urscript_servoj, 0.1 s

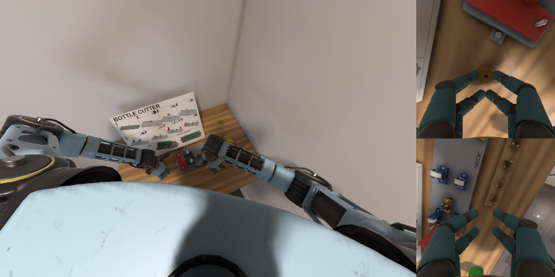R joints 31 9 -79 91 32 -89 -159, 307 41 131, 0 0 -100, -57 -82 0, 22, tips 19 -19 131, 19 19 131, -19 19 131, -19 -19 131. L joints 45 63 -116 104 -145 40 -46, 234 305 31, 0 0 -100, -49 -87 0, 20, tips 18 19 131, 19 -18 131, -19 -7 127, -19 7 127. Torso joints 944. Base. Camera 113 16 803, 44 10 -89, 22 -98 0
servoj([0.5496, 0.1593, -1.3769, 1.5895, 0.5646, -1.5515, -2.7747]) # right
rq_move(204) # right
set_thumb([0.019, -0.019, 0.131]) # right
set_index([0.019, 0.019, 0.131]) # right
set_middle([-0.019, 0.019, 0.131]) # right
set_ring([-0.019, -0.019, 0.131]) # right
servoj([0.7939, 1.0994, -2.0188, 1.8176, -2.5247, 0.6954, -0.7990]) # left
rq_move(209) # left
set_thumb([0.018, 0.019, 0.131]) # left
set_index([0.019, -0.018, 0.131]) # left
set_middle([-0.019, -0.007, 0.127]) # left
set_ring([-0.019, 0.007, 0.127]) # left
set_torso([0.944])
set_base([0.000, 0.000, 0.0000])

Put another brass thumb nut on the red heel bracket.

servoj([0.5498, 0.1599, -1.3763, 1.5890, 0.5654, -1.5508, -2.7757]) # right
servoj([0.9619, 1.0354, -2.0556, 1.8210, -2.3447, 0.7664, -1.1939]) # left
rq_move(243) # left
set_thumb([0.018, 0.014, 0.129]) # left
set_index([0.019, -0.008, 0.128]) # left
set_middle([-0.019, -0.010, 0.128]) # left
set_ring([-0.019, 0.010, 0.128]) # left
